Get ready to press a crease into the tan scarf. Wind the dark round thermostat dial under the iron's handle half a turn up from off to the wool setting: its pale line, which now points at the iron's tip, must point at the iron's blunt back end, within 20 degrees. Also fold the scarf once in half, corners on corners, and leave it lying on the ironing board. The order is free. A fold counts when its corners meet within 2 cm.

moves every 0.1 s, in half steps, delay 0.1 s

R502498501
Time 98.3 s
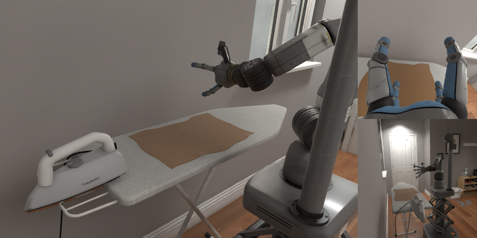C521 R531550486462520590587540528126t500427623i572500623m500572623r428500623e613506431

Ri502500499r498500499
Ri509500496r491500496
Ri512500494r488500494
Ri520500488r480500488
hold
Ri512500491r488500491
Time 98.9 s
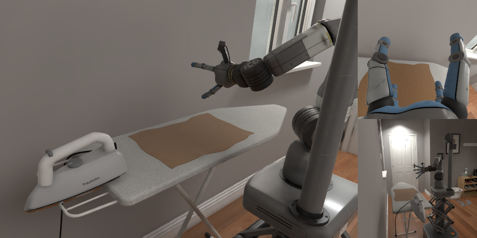C521 R531550486462520590587540528126t500427623i588500616m500572623r412500616e612506431

Ri506500495r494500495
hold
Rt500501500m500499500
R498500499491504513500t500503501i501500499m500496501r499500499
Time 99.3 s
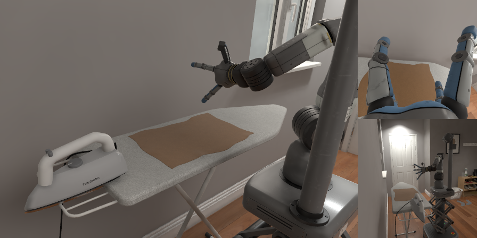C521 R531550486462520590587540528126t500427623i596500609m500572623r404500609e613506431

R493504495478510531500t500508503i499500501m500488504r501500501
R484510491467518550500t500503500i500500499m500499500r500500499
R478514490457524565500t500505501i499500500m500493502r501500500
R474516485453528572500t500500498i501500499m500501498r499500499
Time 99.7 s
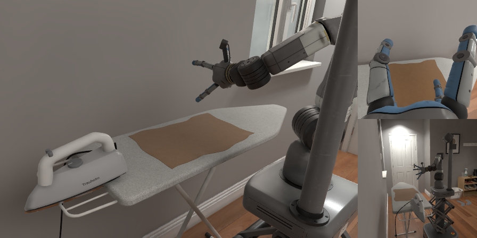C521 R529552485465526590573568509120t500433625i595500610m500566625r405500610e608505432

R474518482451532573500t500503499i502500498m500499498r498500498
R470518479450536572500m500496498
R470518477451536571500t500505499m500498498
R471520472453540572500t500505500m500499500
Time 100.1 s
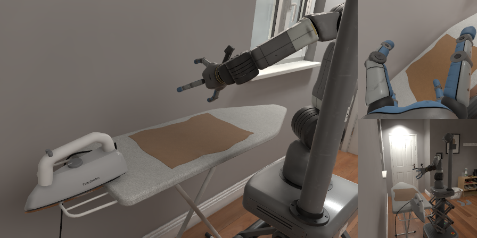C521 R522557480469541586524591465113t500436624i594500611m500563624r406500611e601504432

R470520469451542571500t500506501i501500499m500493502r499500499
R468520468452544569500t500503500i503500498m500495500r497500498
R468520466452548566500t500506500m500494500
R467520463453550565500t500501500i502500498m500496500r498500498
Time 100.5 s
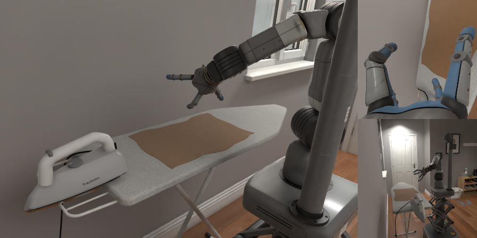C521 R515562473471555578462568438102t500442624i594500611m500557624r406500611e593504432

R469520461452552562500t500502499i502500498m500497499r498500498
R468522456451554561500t500508499i501500499m500490499r499500499
R467520453452556559500t500510499m500490499
R468520451451560556500t500509500m500489500
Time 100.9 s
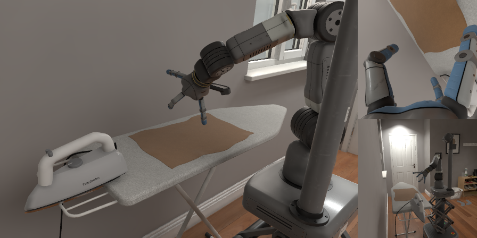C521 R507568463472569567416516448089t500448623i596500609m500551623r404500609e586505431

R468518451451562553500t500507500m500494500
R468518448451564549500t500505500m500495500
R467518443451566546500t500505500m500495500
R466518440449568545500t500509500m500495500
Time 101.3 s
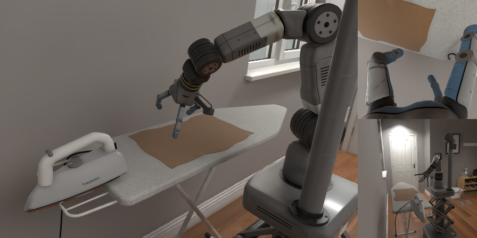C521 R499572451472580553405469497073t500457623i596500609m500543623r404500609e579507429

R467516438450568543500t500506500m500494500
R468514437449570538500t500507500m500495500
R470514435447572534500t500506500m500494500
R469512432448574530500m500495500
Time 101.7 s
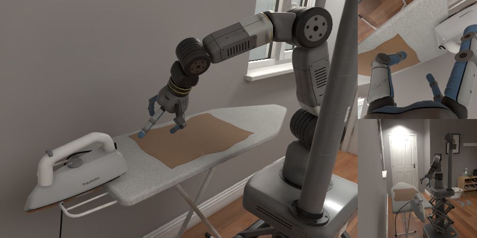C521 R491577437471588536433454559059t500464623i596500609m500537623r404500609e573509427

R469510432448576525500t500506500m500494500
R470510431448576522500t500502500m500497500
R473508427447576520500t500506499i498500502m500491498r502500502
R471514426448576515500t500505500i501500500m500494500r499500500
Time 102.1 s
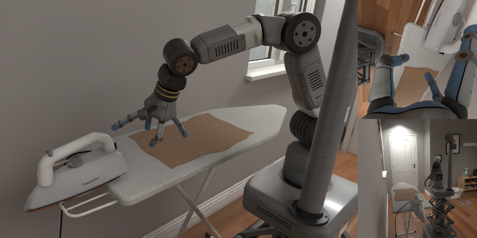C521 R484580420470594518488478597048t500470623i596500609m500531623r404500609e566512425

R469524429448576512500t500502500m500498500
R466544447457562506500t500504499i499500501m500494498r501500501
R463568472471538504500t500504500i500500499m500496500r500500499
R462574495486518503500
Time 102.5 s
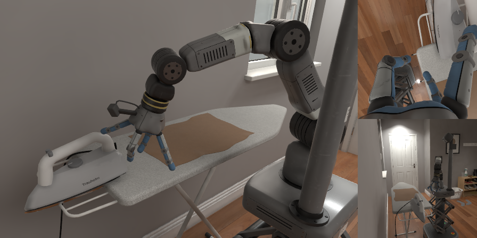C521 R476588406468595501538512592037t500475622i595500609m500525622r405500609e557518422

R462560510t500503501m500498501
R461544517t500503501i502500498m500497501r498500498
R460532519t500503500m500496500
R472520512t500505498i502500498m500493498r498500498
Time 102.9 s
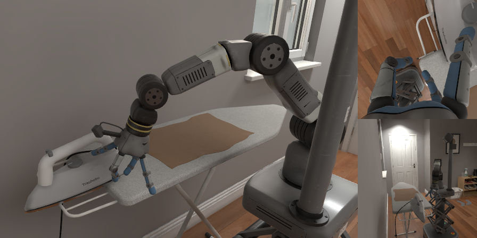C521 R467601408468595499542515589030t500479623i593500611m500522623r407500611e548526422

R489506505t500501500i503500497m500499500r497500497
Rt500505498i502500498m500493497r498500498
R504496501t500499501i504500497m500501501r496500497
hold
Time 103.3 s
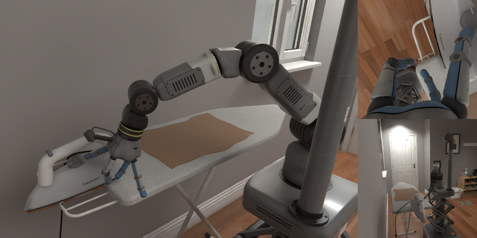C521 R464603409468595499542515589020t500483622i592500612m500517622r408500612e547528422

R496500509
R486504520
R479510530
R476510534r498500498
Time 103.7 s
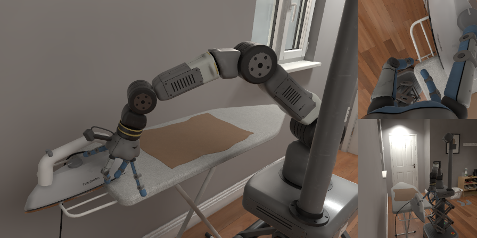C521 R462604412468595499542515589024t500481623i596500609m500519623r405500610e544530424

R477510533499502502500
R479510530
R482508522
R484510513
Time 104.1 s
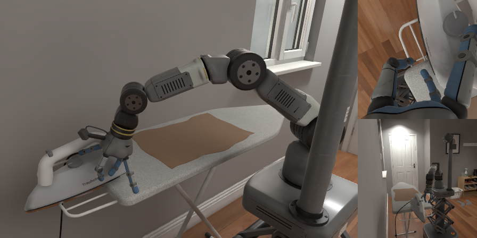C521 R456607419467594499543516589024t500481623i596500609m500519623r406500610e540535427

R489512505r497500497
R497512501
R503512499
R506512499
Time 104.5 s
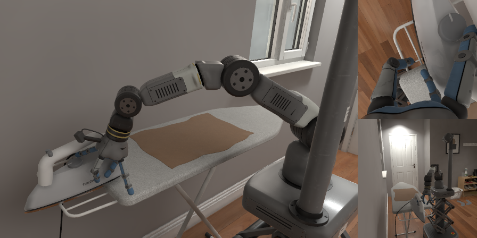C521 R454610420467594499543516589024t500481623i596500609m500519623r406500610e538538427

R507512497
R504514498
R506516499
R506518499
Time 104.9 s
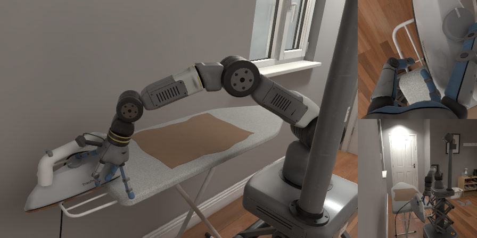C521 R454612420466594499542516589024t500481623i601500604m500519623r406500610e538538427

R504514501i495500505
R504510501i492500509
Ri490500510
Ri489500511
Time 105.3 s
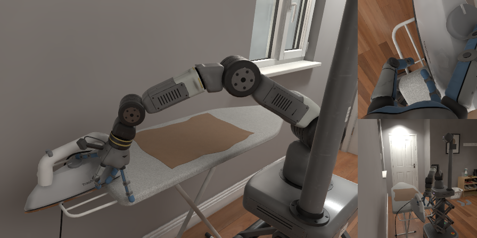C521 R454614420465594500542516589024t500481623i604500600m500519623r406500610e539538426

Ri489500511
R505512503i487500512
R506514502i486500513
R506516502i485500514
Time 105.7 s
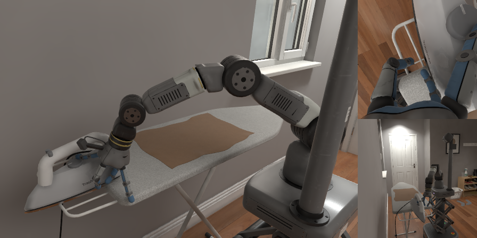C521 R454614420464593500542516589024t500481623i603500601m500519623r406500610e539537426

R506518502i484500514
R506518502497500491500i483500515
Ri481500516
R509518501i480500516
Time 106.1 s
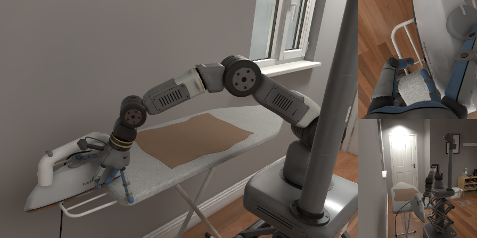C521 R454614420463593501542516590024t500481623i603500601m500519623r405500610e539537426

Ri479500517
Ri478500517
Ri477500518
Ri477500518
R510518500i476500518
R516518499i476500518
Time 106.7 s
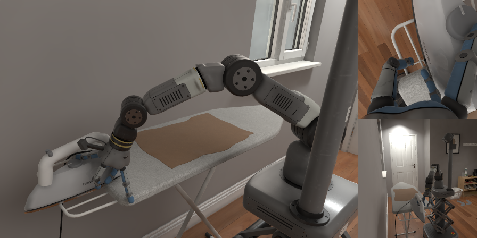C521 R454614420462593501541516590024t500481623i602500602m500519623r405500610e539537426

R519516496i476500518
R521516495i476500518
R522516493i476500518
R518516491i476500518
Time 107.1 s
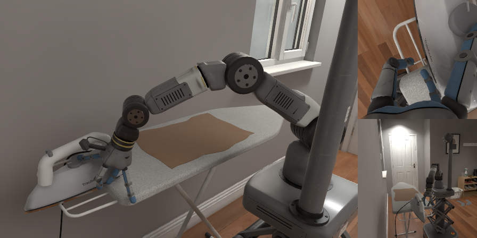C521 R456614419462593501541516590024t500481623i601500603m500519623r405500610e540535425

R516518491i477500517
R514518490i477500517
R513518492i477500517
Ri477500517
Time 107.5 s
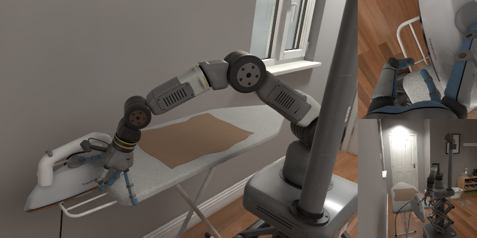C521 R457613417462593501541516590024t500481623i601500604m500519623r405500610e541535425

Ri478500516
Ri478500516
Ri478500516
R511518498i478500516r498500498
R511518495i478500516
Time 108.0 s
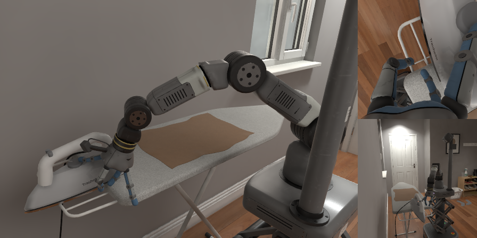C521 R457613417462593501541516590024t500481623i601500604m500519623r405500609e541535424

R508518491i479500516
R507518490i479500516
R506518492i479500516
R503518492i479500515
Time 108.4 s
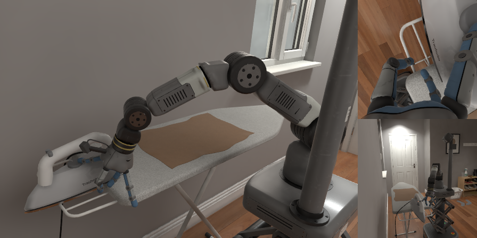C521 R457614415462593501542516590024t500481623i601500604m500519623r405500610e541535424

R503520492
R502520494i480500515
R498516496i475500518
R498518496i475500517
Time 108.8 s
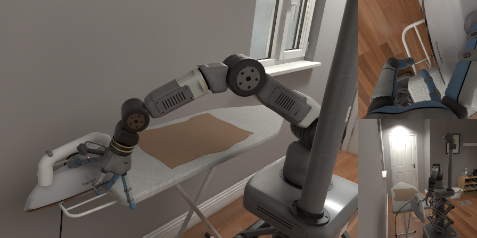C521 R456614413463593501542516589024t500481623i601500603m500519623r405500610e540537423

R499518497i474500518
R501520498
Ri474500517
hold
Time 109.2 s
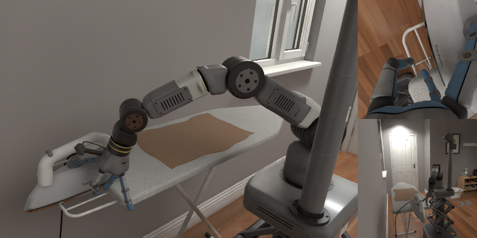C521 R454614413462592501542516589024t500481623i600500605m500519623r405500610e539538422

Ri473500518
Ri472500518
R504520501
R500520500i471500519
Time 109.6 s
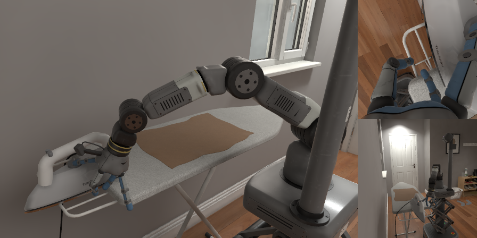C521 R454614413462592501542516589024t500481623i600500605m500519623r405500610e539538422

R497520501
R496520502i470500519
R495520504i470500520
R495520507i469500520
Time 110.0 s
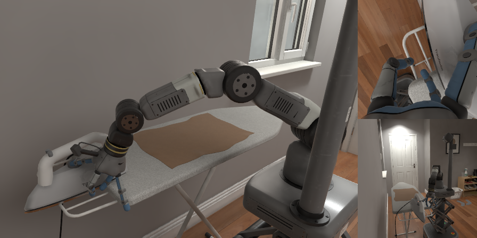C521 R452614412462593501542516590024t500481623i600500605m500519623r405500609e537541422

R496520509
R496520512i470500520
R498520513i469500520
R500520514i468500520
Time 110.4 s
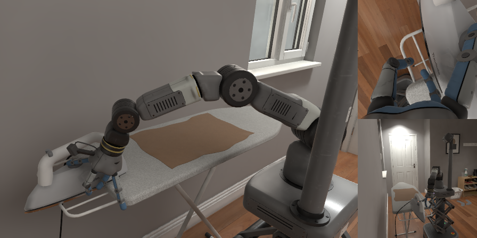C521 R449614414462592501541516590024t500481623i600500605m500519623r405500609e536543423

R503520514i467500521
R506520509i466500521
Ri465500521
hold
Ri465500520
R507516507i465500520
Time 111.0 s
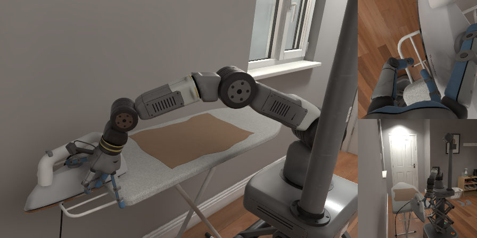C521 R449614414461592501540516590024t500481623i598500607m500519623r404500609e536544423

R504508508i464500520
R504502508
R504498508
R511494505
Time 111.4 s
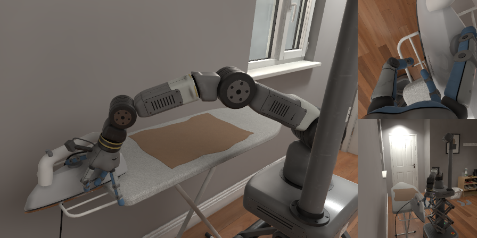C521 R448612415462593501541516590024t500481623i591500613m500519623r404500609e535545424

R519492501i470500514
R527490497
R535488492i475500511
R529492493i481500508
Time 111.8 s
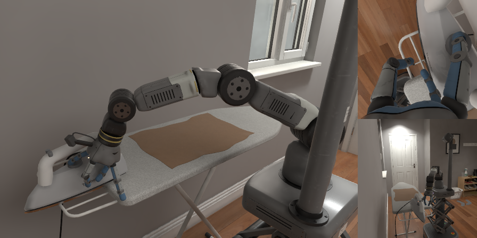C521 R450609415465594500541516590024t500481623i583500618m500519623r404500609e537541424

Ri486500506
Ri493500503
Ri496500502r499500499
Ri498500501
R514498505i498500501
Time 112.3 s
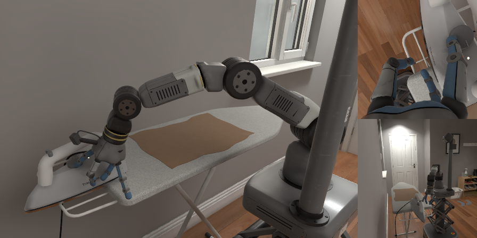C521 R453607414466594500542516590024t500481623i576500622m500519623r404500609e539538424

R525490510497502493500i502500499
R521490515i504500498
R507498515498502496500i510500494
R500506507i513500492
